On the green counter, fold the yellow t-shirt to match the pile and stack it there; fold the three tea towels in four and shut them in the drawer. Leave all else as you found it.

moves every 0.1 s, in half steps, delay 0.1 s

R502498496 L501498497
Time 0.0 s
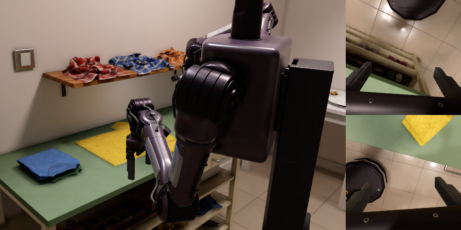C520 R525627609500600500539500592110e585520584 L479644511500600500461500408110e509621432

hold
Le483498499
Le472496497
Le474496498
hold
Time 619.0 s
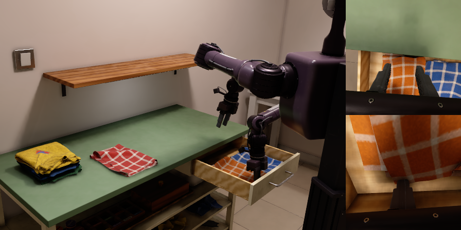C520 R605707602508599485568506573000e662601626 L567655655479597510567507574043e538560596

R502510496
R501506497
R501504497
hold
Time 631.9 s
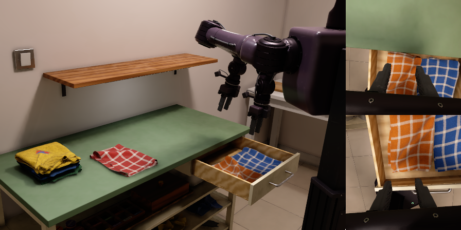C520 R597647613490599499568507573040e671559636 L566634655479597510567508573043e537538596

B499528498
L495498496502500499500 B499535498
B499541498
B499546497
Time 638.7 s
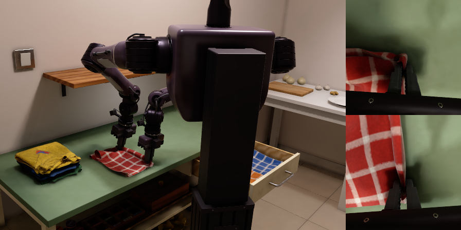C520 R481679596489599501568506573004e554575595 L446679627481598509568506573006e434561570

hold
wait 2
R501498494 L498496497
R501492494 L498490497
R501486494500500500490 L499482496
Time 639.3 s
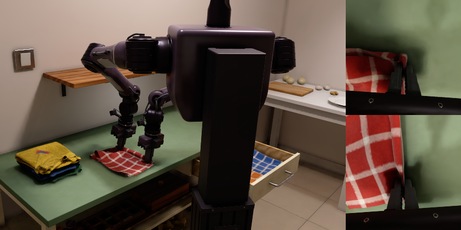C520 R480679596489599501568507573004e554575595 L445679626480598509567507573006e434561570

R503478493 L502476496
R503472493 L504472495501500502495
R502468492e500480507 L502468492
R500462488 L500460488
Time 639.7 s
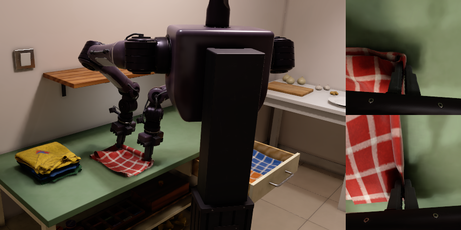C520 R480675594489599501568507573004e555574597 L445674625480598509567507574005e432558569

R499458484501500502500 L500458486
R499460484 L499460484501500502500
R498468487501500502500 L500468486
R502482492 L500482493501500502500
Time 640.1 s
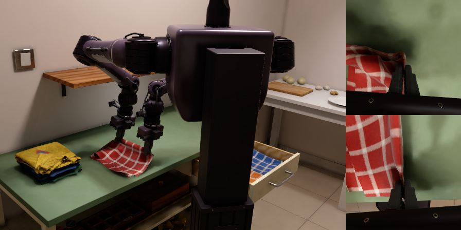C520 R479666592488599502568507573004e556569599 L445666623479597510567507574003e427553566

hold
hold
L502498499
hold
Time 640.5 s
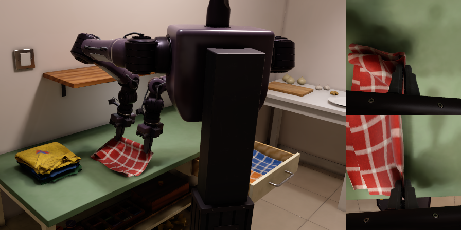C520 R479664591488599502568507573004e556568599 L444664622479597510567507574004e426552565

hold
hold
hold
R502484492501500502500 L500484493503500501500
R502468484503500501500 L502468484
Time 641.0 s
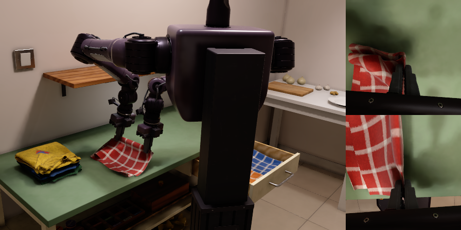C520 R479664591488599502568507573004e556569599 L444664622479597510567507574004e426552565

R503454476504500499500 L502452477503500501500
R503446472e496474505 L503444472503500501500
R506442472503500501500e497470507 L507444471503500501500
R511444473503500501500 L510446475503500501500
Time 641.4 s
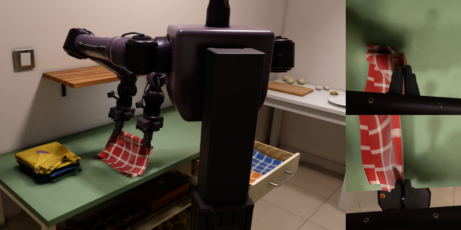C520 R479654586487599505568505573004e556565600 L445653617479597513567505574003e421547559

R514448474503500501500 L512448475503500501500
R515452476503500501500e499468506 L515450476503502501500
R518456473e496456505 L518454476
R521458474502500499500e502462506 L521460477
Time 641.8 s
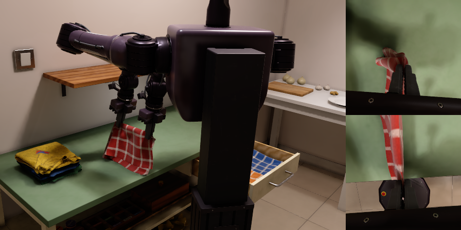C520 R482643581487599507568504573004e557558602 L447642612479597515568503573003e417542554

R522462476e503466505 L523464477
R522468478500500500500e502462503 L522466478
R518474483501500502500e505472504 L518472483
R513482487e504486502 L513484487
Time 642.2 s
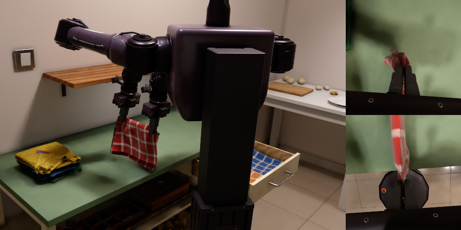C520 R486635576487599508568503573004e557549603 L451634607479597515568503573003e416539552

R507490493 L507492493
hold
hold
L502498499
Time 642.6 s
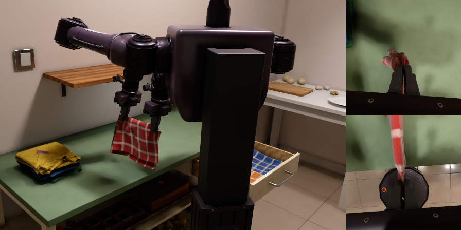C520 R487633575487599508568503573004e558548604 L452633606479597515568504573003e416538552

hold
hold
hold
hold
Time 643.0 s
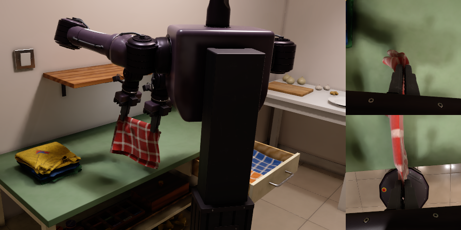C520 R487633575487599508568503573004e558548604 L452633606479597515568504573003e416538552

hold
hold
hold
hold
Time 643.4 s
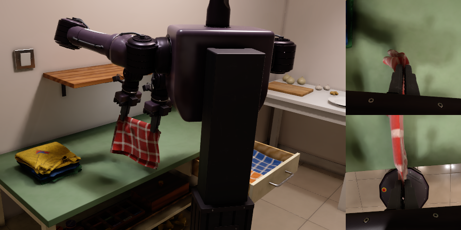C520 R487633575487599508568503573004e558548604 L452633606479597515568503573003e416538552

hold
hold
hold
hold
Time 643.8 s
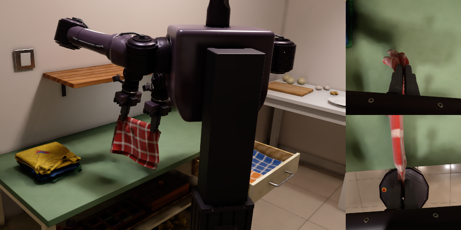C520 R487633575487599508568503573004e558548604 L452633606479597515568503573003e416538552

hold
hold
hold
hold
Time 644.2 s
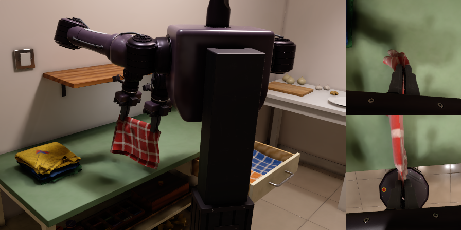C520 R487633575487599508568503573004e558548604 L452633606479597515568503573003e416538552

hold
hold
hold
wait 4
B500498500
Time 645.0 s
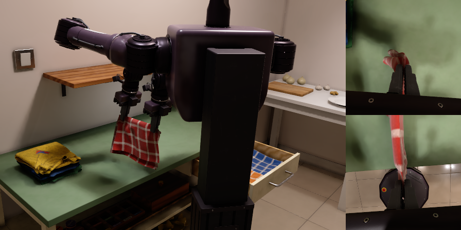C520 R487633575487599508568503573004e558548604 L452633606479597515568503573003e416538552

B499491500
B497480500
B495469500
R512496497 B493460500
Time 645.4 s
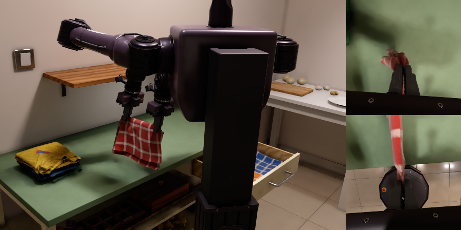C520 R492634575487599508568503573004e562548604 L457634607479597515568503573003e421538552

B492452500
B491445500
B490440500
B490437500
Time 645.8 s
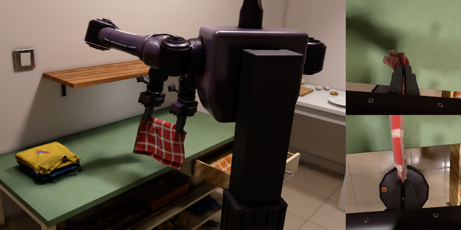C520 R515633576486599508568503573004e583548605 L481633608479597515568504573003e442538553

B490436500
B490436500
B490438500
B491443500
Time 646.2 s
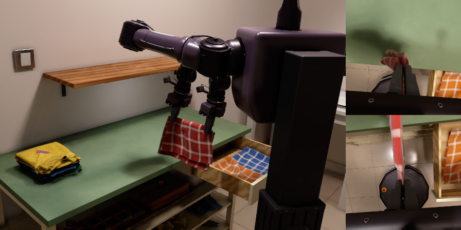C520 R544633577486599508568503573004e612548606 L510633609479597515568504573003e470538554

B492449500
B493457500
B494465500
B496475500
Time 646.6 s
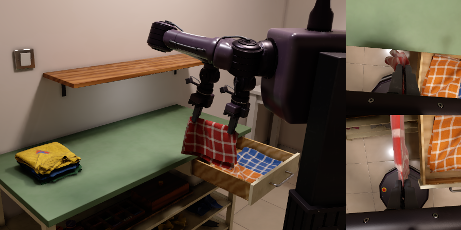C520 R566633578486599508568504573004e635548607 L532633610479597515568504573003e493538555

B498486500
hold
hold
L496500498
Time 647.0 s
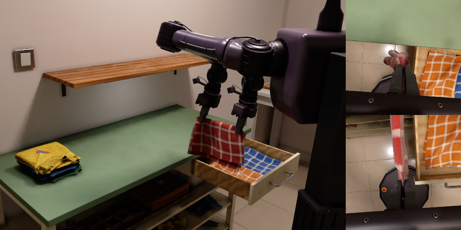C520 R572633579486599508568504573004e642548608 L537633611479597515568504573003e501538556

hold
hold
hold
hold
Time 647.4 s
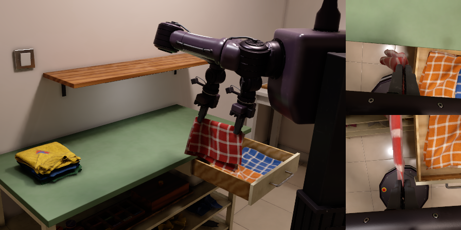C520 R571633579487599508568503573004e642548608 L536633610479597515568503573003e500538556

hold
hold
hold
hold
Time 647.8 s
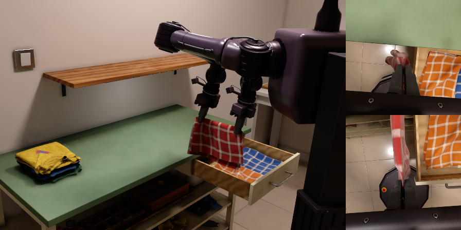C520 R571633579487599508568503573004e642548608 L536633610479597515568503573003e500538556

hold
hold
hold
hold
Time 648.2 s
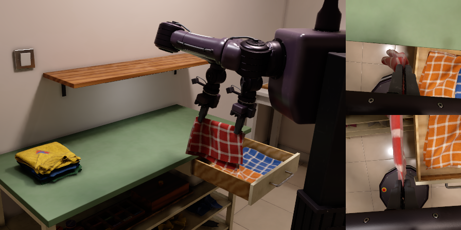C520 R571633579486599508568503573004e642548608 L536633610479597515568504573003e500538556

hold
hold
hold
hold
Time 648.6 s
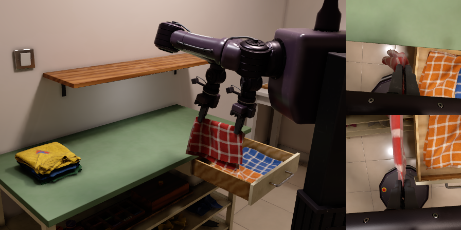C520 R571633579487599508568503573004e642548608 L536633610479597515568503573003e500538556

hold
hold
hold
hold
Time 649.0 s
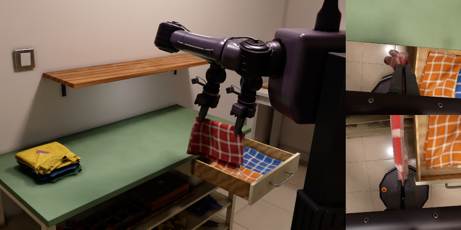C520 R571633579486599508568503573004e642548608 L536633610479597515568503573003e500538556

hold
hold
hold
hold
